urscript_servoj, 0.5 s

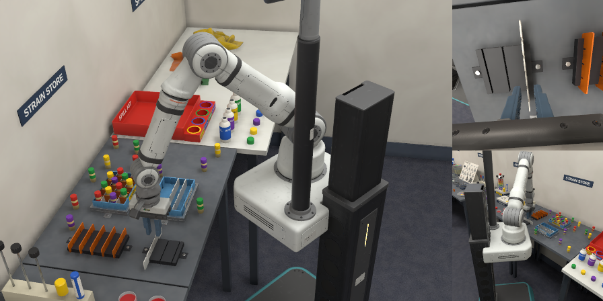R joints -69 40 114 -2 26 -55, 237 451 64, 1 0 -100, 81 58 1, 20. Torso joints 532. Base. Camera -846 1051 1190, 63 -52 -57, -66 -75 -4
servoj([-1.2022, 0.7019, 1.9844, -0.0311, 0.4537, -0.9653])
rq_move(209)
set_torso([0.532])
set_base([0.000, 0.000, 0.0000])

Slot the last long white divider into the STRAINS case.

servoj([-1.2209, 0.7313, 1.9640, -0.0206, 0.4409, -0.9562])
